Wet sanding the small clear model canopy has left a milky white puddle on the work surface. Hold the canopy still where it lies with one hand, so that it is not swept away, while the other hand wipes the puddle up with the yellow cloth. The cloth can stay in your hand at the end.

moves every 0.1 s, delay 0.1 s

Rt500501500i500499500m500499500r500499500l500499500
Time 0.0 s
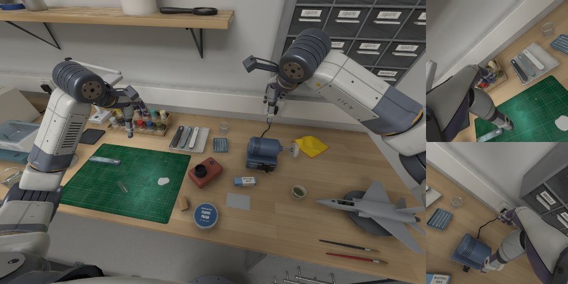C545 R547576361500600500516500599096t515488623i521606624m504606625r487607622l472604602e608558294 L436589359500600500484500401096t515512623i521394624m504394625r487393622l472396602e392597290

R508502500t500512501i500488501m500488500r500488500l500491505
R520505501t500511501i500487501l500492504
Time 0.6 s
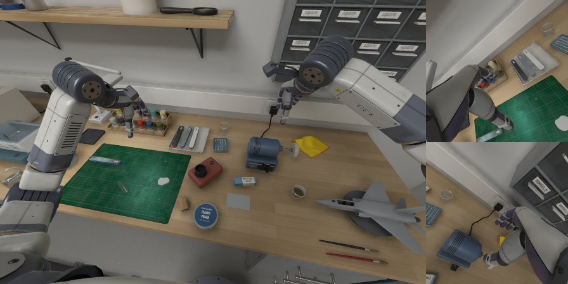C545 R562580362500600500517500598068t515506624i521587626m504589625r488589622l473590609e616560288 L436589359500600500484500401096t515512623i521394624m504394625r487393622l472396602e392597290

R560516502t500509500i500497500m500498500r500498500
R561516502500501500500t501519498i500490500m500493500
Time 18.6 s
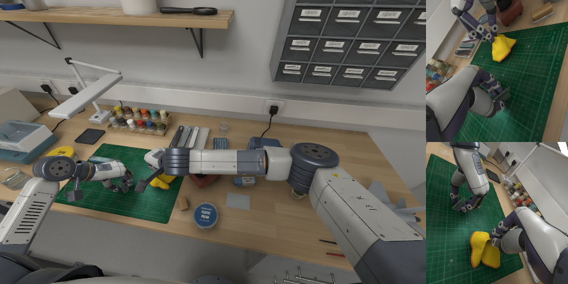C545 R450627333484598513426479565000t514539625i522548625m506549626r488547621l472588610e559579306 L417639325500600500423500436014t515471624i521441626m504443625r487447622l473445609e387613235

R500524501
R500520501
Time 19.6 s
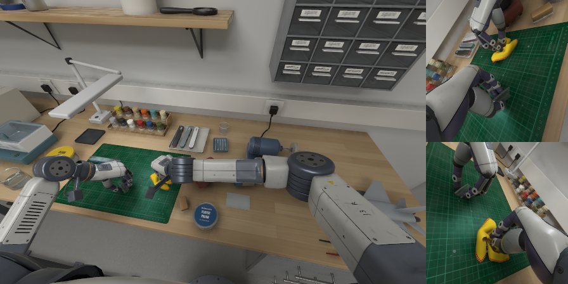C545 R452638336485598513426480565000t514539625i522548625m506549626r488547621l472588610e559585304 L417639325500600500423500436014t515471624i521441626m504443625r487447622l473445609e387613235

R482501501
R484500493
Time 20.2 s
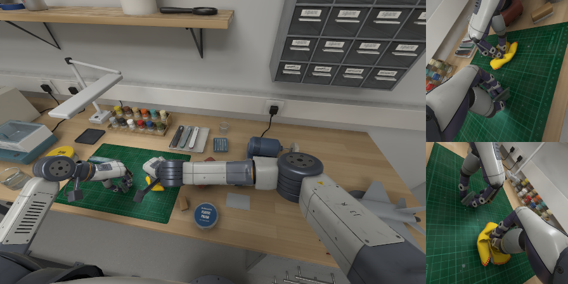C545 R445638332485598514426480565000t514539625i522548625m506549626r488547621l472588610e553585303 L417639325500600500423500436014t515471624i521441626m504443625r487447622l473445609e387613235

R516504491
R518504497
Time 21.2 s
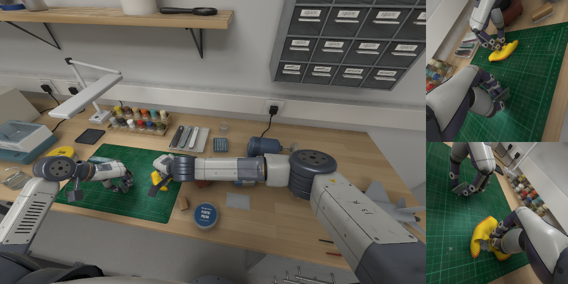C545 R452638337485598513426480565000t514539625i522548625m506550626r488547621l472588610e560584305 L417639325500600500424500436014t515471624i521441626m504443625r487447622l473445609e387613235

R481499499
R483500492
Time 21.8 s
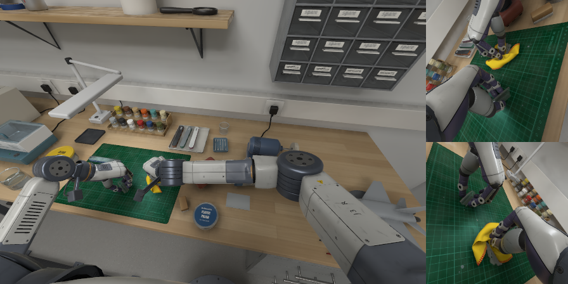C545 R445638333485598513426480565000t514539625i522548625m506550626r488547621l472588610e553584304 L417639325500600500424500436014t515471625i521441626m504443625r487447622l473445609e387613235

R514503489
R518504495
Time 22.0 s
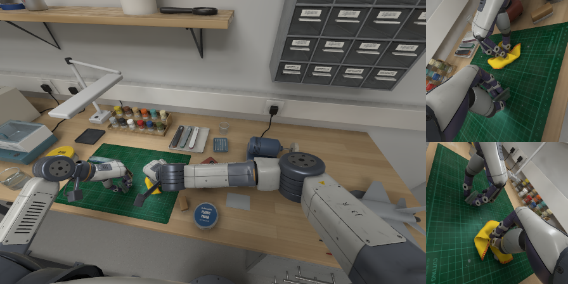C545 R447638330485598514426479565000t514539625i522549625m506550626r488547621l472588610e554585304 L417639325500600500424500436014t515471625i521441626m504443625r487447622l473445609e387613235

R519505502
R517506508
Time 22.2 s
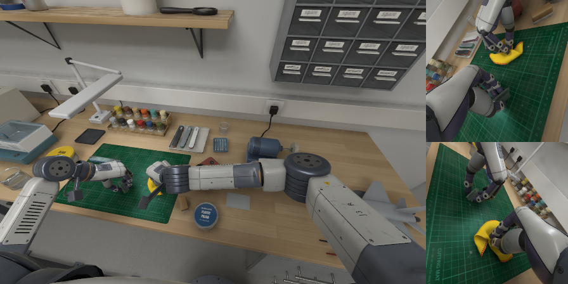C545 R450639329484598514426479564000t514539625i522549625m506550626r488547621l472588610e558585304 L417639325500600500424500436014t515471625i521441626m504443625r487447622l473445609e387613235

R515505513
R511501513
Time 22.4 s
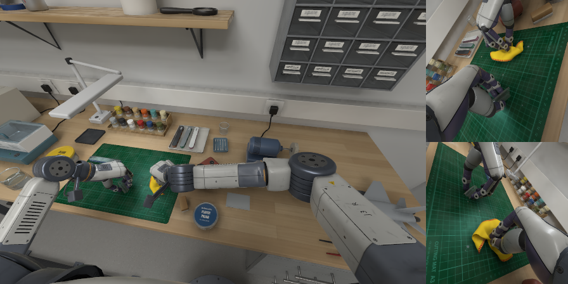C545 R453639330484598514426479564000t514540625i522549625m506550626r488547621l472588610e561585304 L417639325500600500424500436014t514471625i521441626m504443626r487447622l473445609e387613235

R507495509
R504487505
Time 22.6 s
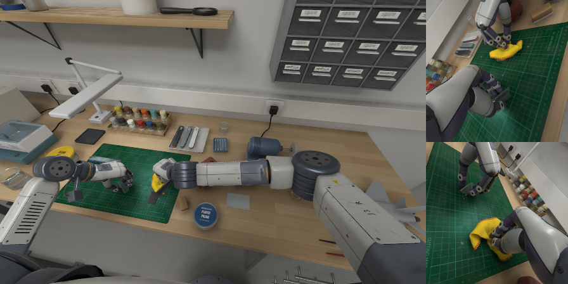C545 R454638332485598513426480565000t514539625i522548625m506550626r488547621l472588610e562584304 L417639325500600500424500436014t514471625i521441625m504443626r487447622l473445609e387613235

R502478501
R504472498
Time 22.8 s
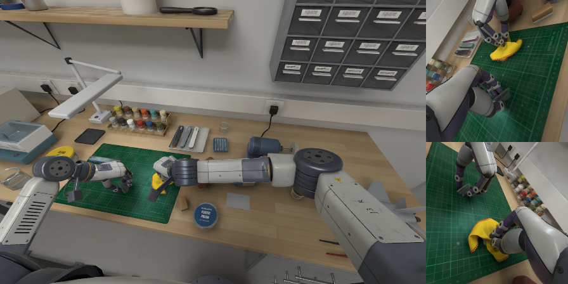C545 R455635333485598513426480565000t514539625i522548625m506550626r488547621l472588610e563582305 L417639325500600500424500436014t514471625i521441625m504443625r487447622l473445609e387613235

R507467496
R513466493
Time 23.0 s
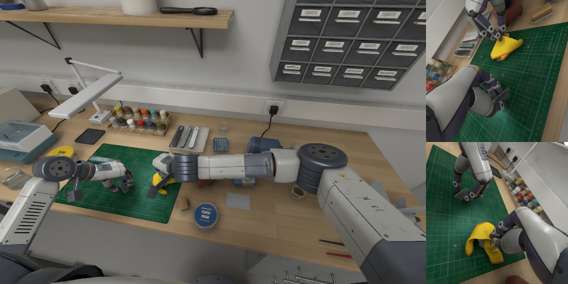C545 R456630332485598514426480565000t514539625i522548625m506550626r488547621l472588610e564579306 L417639325500600500424500436014t514471625i521441625m504443625r487447622l473445609e387613235

R518467489 Lt501494498m500502499
R521473488
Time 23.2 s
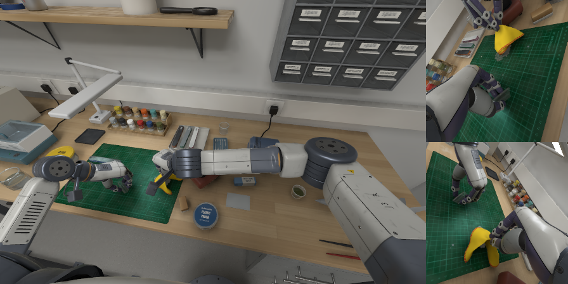C545 R459623331485598514426480565000t514539625i522548625m506550626r488547621l472588610e567575307 L417639325500600500423500436014t514471625i521441625m504443625r487447622l473445609e387613235

R521481488
R516490491
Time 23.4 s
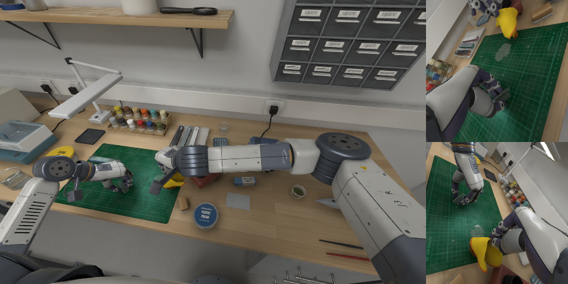C545 R463618328485598514427479565000t514539625i522548625m506550626r488547621l472588610e571572307 L417639325500600500423500436014t515471624i521441625m504443625r487447622l473445609e387613235

R508496495500500500500
hold
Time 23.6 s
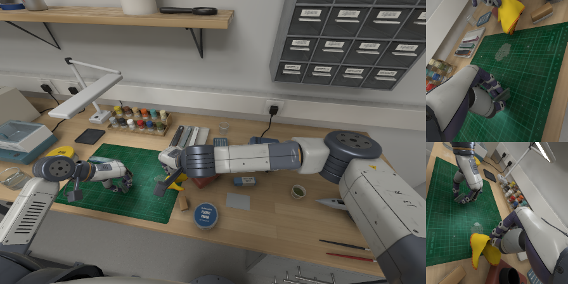C545 R466616327485598514427479565000t514539625i522548625m506550626r488547621l472588610e575570307 L417639325500600500423500436014t515471624i521441625m504443625r487447622l473445609e387613235

hold
hold
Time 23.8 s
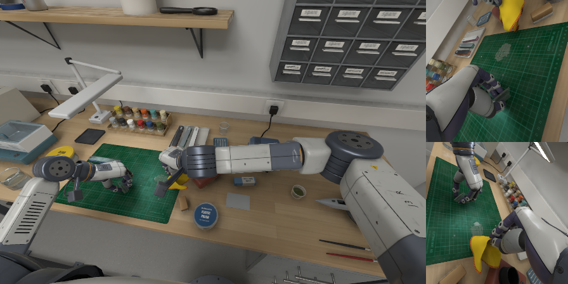C545 R466616326485598514427479565000t514539625i522548625m506550626r488547621l472588610e575570306 L417639325500600500423500436014t515471624i521441625m504443625r487447622l473445609e387613235

hold
hold
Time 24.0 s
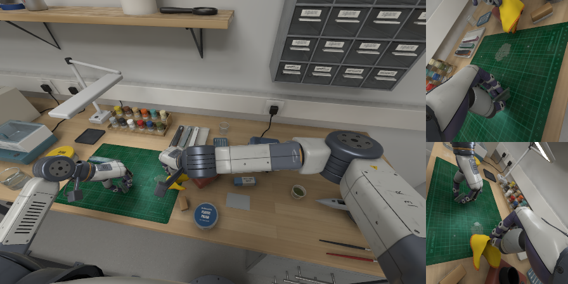C545 R466616326485598514427479565000t514539625i522548625m506550626r488547621l472588610e575570306 L417639325500600500423500436014t515471624i521441625m504443625r487447622l473445609e387613235

hold
hold
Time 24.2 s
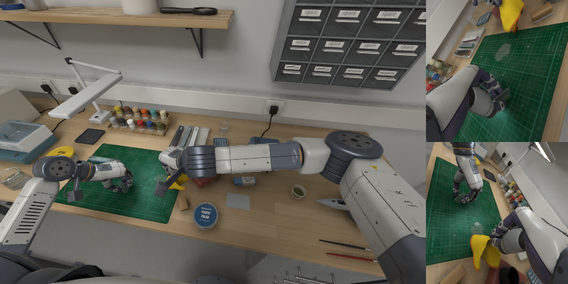C545 R466616326485598514427479565000t514539625i522548625m506550626r488547621l472588610e575570306 L417639325500600500423500436014t515471624i521441625m504443625r487447622l473445609e387613235

hold
hold
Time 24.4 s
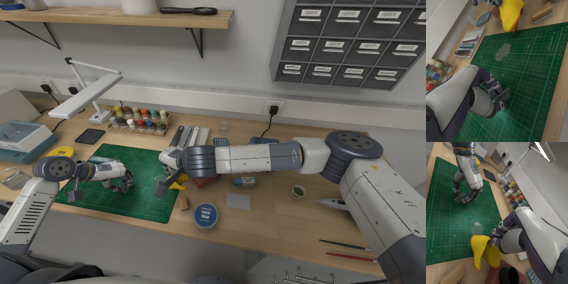C545 R466616326485598514427479565000t514539625i522548625m506550626r488547621l472588610e575570306 L417639325500600500423500436014t515471624i521441625m504443625r487447622l473445609e387613235

hold
hold
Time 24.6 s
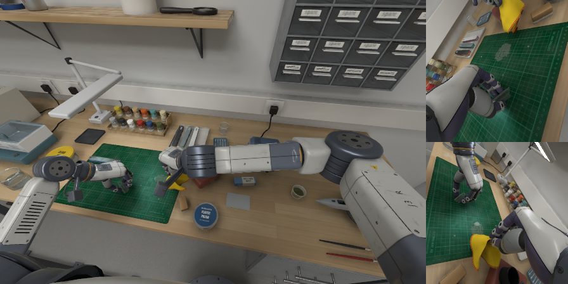C545 R466616326485598514427479565000t514539625i522548625m506550626r488547621l472588610e575570306 L417639325500600500423500436014t515471624i521441625m504443625r487447622l473445609e387613235

hold
hold
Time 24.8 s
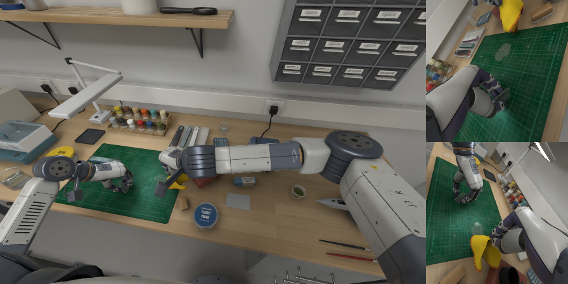C545 R466616326485598514427479565000t514539625i522548625m506550626r488547621l472588610e575570306 L417639325500600500423500436014t515471624i521441625m504443625r487447622l473445609e387613235

hold
hold
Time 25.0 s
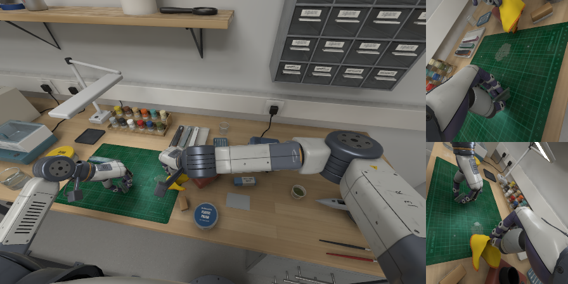C545 R466616326485598514427479565000t514539625i522548625m506550626r488547621l472588610e575570306 L417639325500600500423500436014t515471624i521441625m504443625r487447622l473445609e387613235

hold
hold
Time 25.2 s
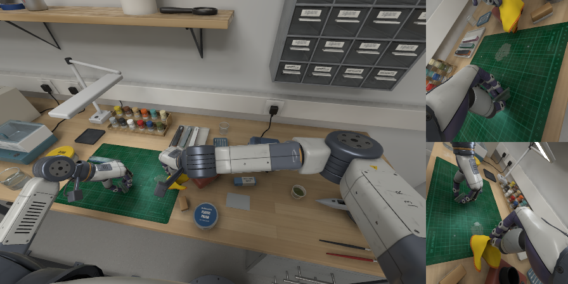C545 R466616326485598514427479565000t514539625i522548625m506550626r488547621l472588610e575570306 L417639325500600500423500436014t515471624i521441625m504443625r487447622l473445609e387613235

hold
hold
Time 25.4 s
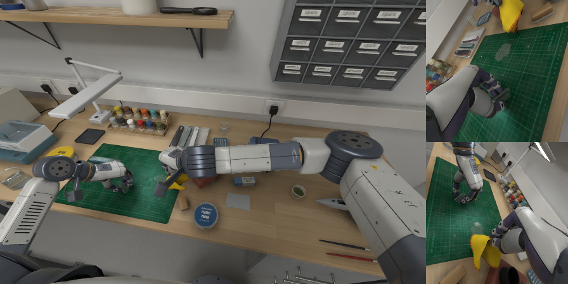C545 R466616326485598514427479565000t514539625i522548625m506550626r488547621l472588610e575570306 L417639325500600500423500436014t515471624i521441625m504443625r487447622l473445609e387613235

hold
hold
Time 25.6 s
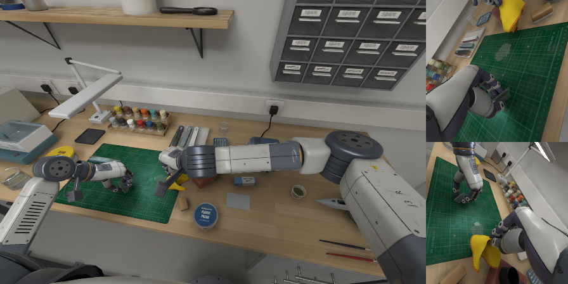C545 R466616326485598514427479565000t514539625i522548625m506550626r488547621l472588610e575570306 L417639325500600500423500436014t515471624i521441625m504443625r487447622l473445609e387613235

hold
hold
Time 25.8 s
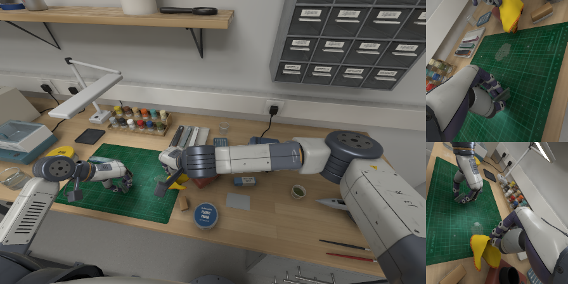C545 R466616326485598514427479565000t514539625i522548625m506550626r488547621l472588610e575570306 L417639325500600500423500436014t515471624i521441625m504443625r487447622l473445609e387613235

L500500500t500495499i499503499r500499500
Lt500498500i500501500m500501500r500499500
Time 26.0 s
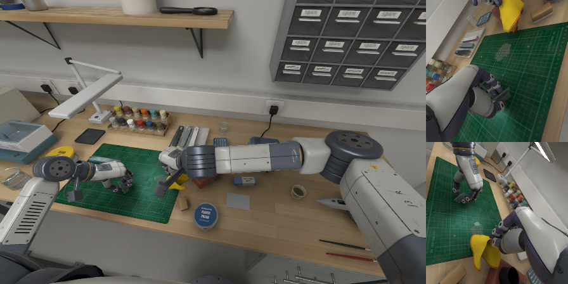C545 R466616326485598514427479565000t514539625i522548625m506550626r488547621l472588610e575570306 L417639325500600500423500436014t515471624i521441625m504443625r487447622l473445609e387613235

Lt500501500i500499500m500499500l500499500
Lt500503500i500497500m500497500r500497500l500497500
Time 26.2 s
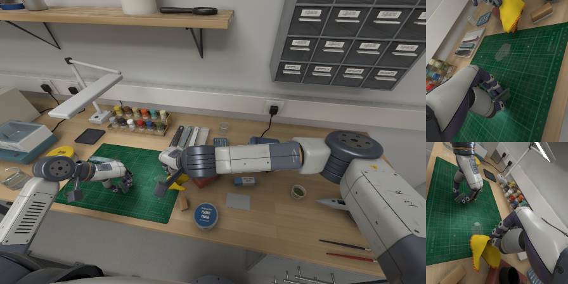C545 R466616326485598514427479565000t514539625i522548625m506550626r488547621l472588610e575570306 L417639325500600500423500436015t515472624i521441626m504443625r487446622l473445609e387613235

L499500500t500505500i500495500m500495500r500495500l500494500
Lt500508500i500489500m500488500r500483500l500489500
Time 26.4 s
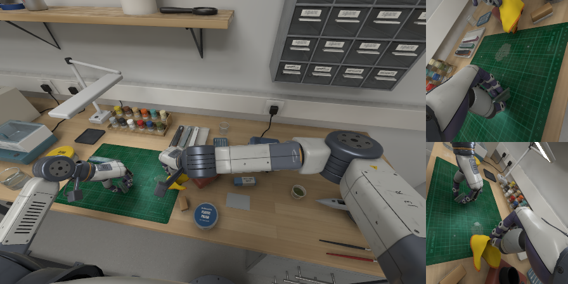C545 R466616326485598514427479565000t514539625i522548625m506550626r488547621l472588610e575570306 L417639325500600500423500436018t515473624i521439625m504441625r487445622l473443609e387613235

Lt500503500i500492500m500490500r500486500
Lt500499500r500491499l500489500
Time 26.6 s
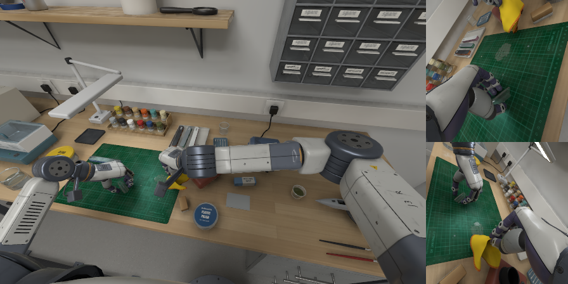C545 R466616326485598514427480565000t514539625i522548625m506550626r488547621l472588610e575570306 L417639325500600500423500436029t515478624i521433626m504434625r487436622l472437609e387613234

Lr500497499
hold
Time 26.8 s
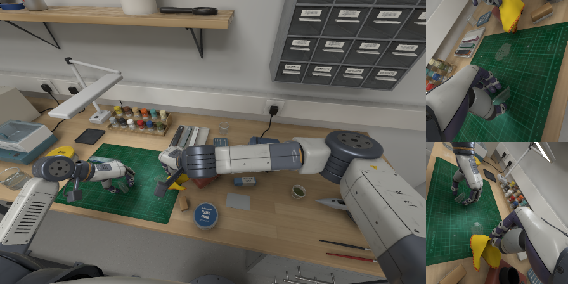C545 R466616326485598514427479565000t514539625i522548625m506550626r488547621l472588610e575570306 L417639325500600500423500436031t515477624i521431625m504431625r487431622l472431609e387613234

hold
L500496500
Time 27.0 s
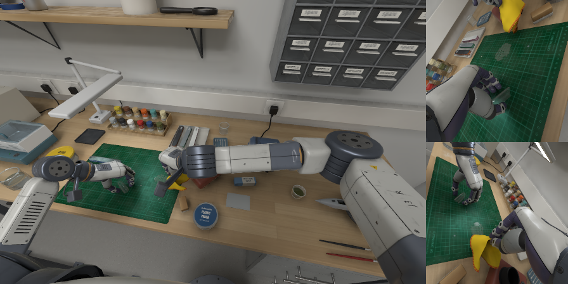C545 R466616326485598514427479565000t514539625i522548625m506550626r488547621l472588610e575570306 L417639325500600500423500436030t515476624i521430625m504430625r487430621l472428609e387613234

L500490500
L500479500
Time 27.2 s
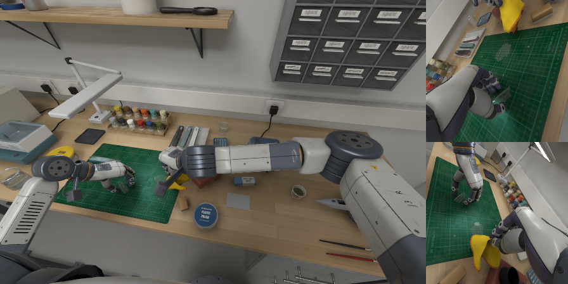C545 R466616326485598514427479565000t514539625i522548625m506550626r488547621l472588610e575570306 L417638325500600500423500436030t515476624i521430625m504430625r487430621l472428609e387613235

L500470499
L500463495
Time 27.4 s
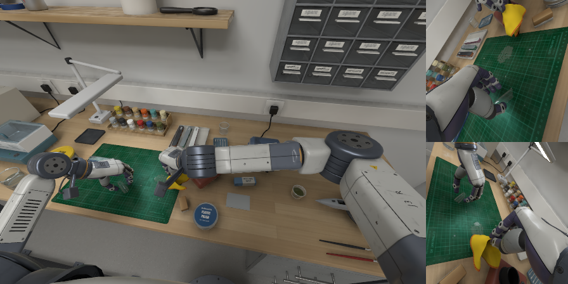C545 R466616326485598514427479565000t514539625i522548625m506550626r488547621l472588610e575570306 L417633325500600500424500436030t515476624i521430625m504430625r487430621l472428609e386612235

L499462491
L498468489
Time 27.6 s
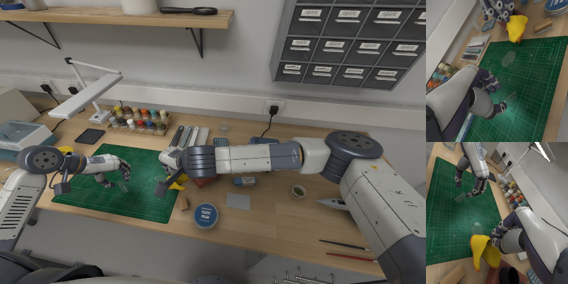C545 R466616326485598514427480565000t514539625i522548625m506550626r488547621l472588610e575570306 L417626324500600500423500436030t515476624i521430625m504430625r487430621l472428609e384610237

L498477489499500499500
L498487493
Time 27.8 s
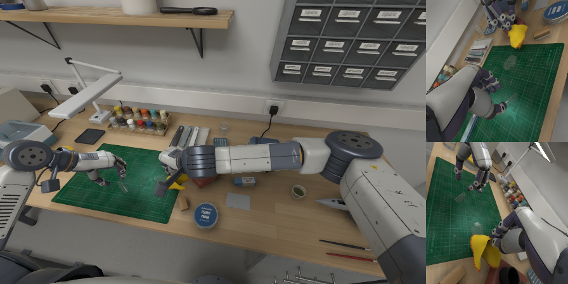C545 R466616326485598514427479565000t514539625i522548625m506550626r488547621l472588610e575570306 L417620322500600500424500436030t515476624i521430625m504430625r487430621l472428609e383608237

hold
hold
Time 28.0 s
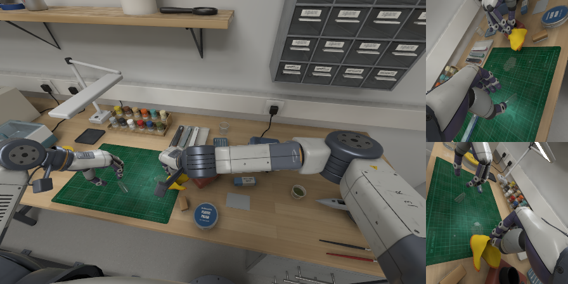C545 R466616326485598514427479565000t514539625i522548625m506550626r488547621l472588610e575570306 L416617320500600500424500436030t515476624i521430625m504430625r487430621l472428609e382607237

hold
hold
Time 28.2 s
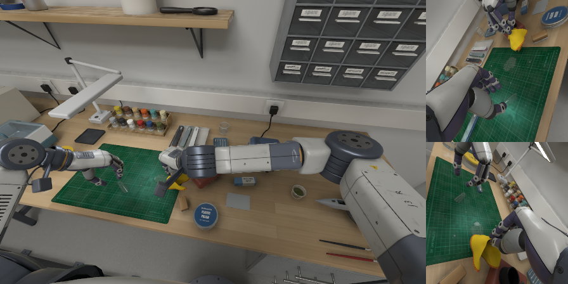C545 R466616326485598514427480565000t514539625i522548625m506550626r488547621l472588610e575570306 L416617320500600500424500436030t515476624i521430625m504430625r487430621l472428609e382607237

hold
hold
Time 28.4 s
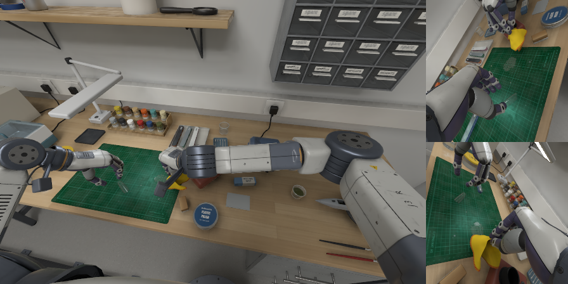C545 R466616326485598514427479565000t514539625i522548625m506550626r488547621l472588610e575570306 L416618320500600500424500436030t515476624i521430625m504430625r487430621l472428609e382607237

hold
hold
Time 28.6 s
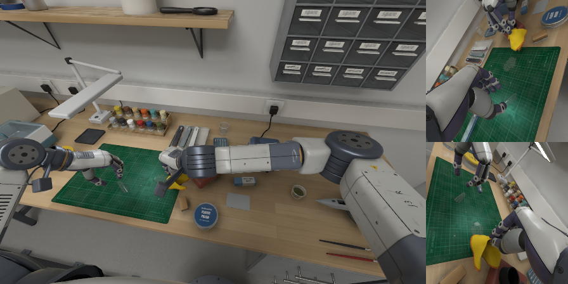C545 R466616326485598514427479565000t514539625i522548625m506550626r488547621l472588610e575570306 L416618320500600500424500436030t515476624i521430625m504430625r487430621l472428609e382607237

hold
hold
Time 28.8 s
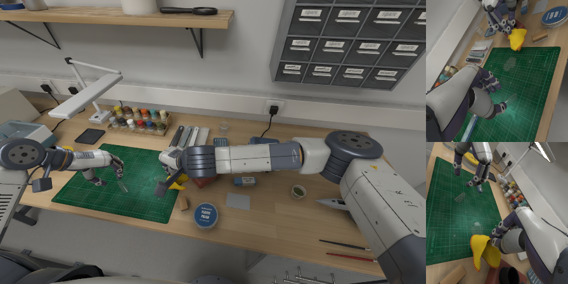C545 R466616326485598514427479565000t514539625i522548625m506550626r488547621l472588610e575570306 L416618320500600500424500436030t515476624i521430625m504430625r487430621l472428609e382607237

hold
hold
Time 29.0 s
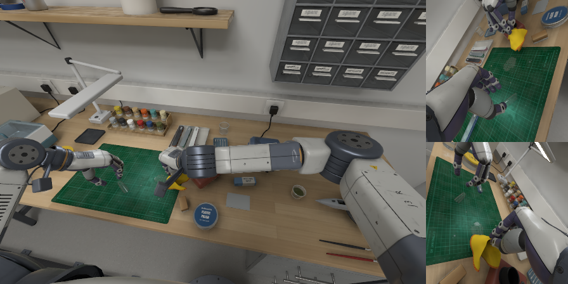C545 R466616326485598514427479565000t514539625i522548625m506550626r488547621l472588610e575570306 L416618320500600500424500436030t515476624i521430625m504430625r487430621l472428609e382607237

hold
hold
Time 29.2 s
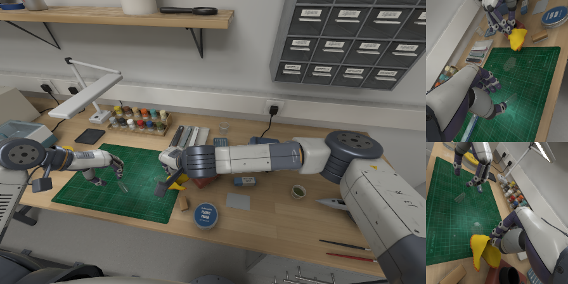C545 R466616326485598514427479565000t514539625i522548625m506550626r488547621l472588610e575570306 L416618320500600500424500436030t515476624i521430625m504430625r487430621l472428609e382607237

hold
hold
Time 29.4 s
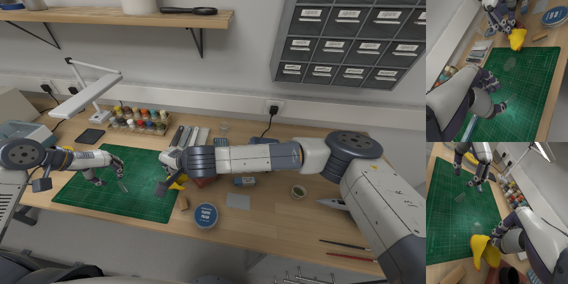C545 R466616326485598514427479565000t514539625i522548625m506550626r488547621l472588610e575570306 L416618320500600500424500436030t515476624i521430625m504430625r487430621l472428609e382607237

done
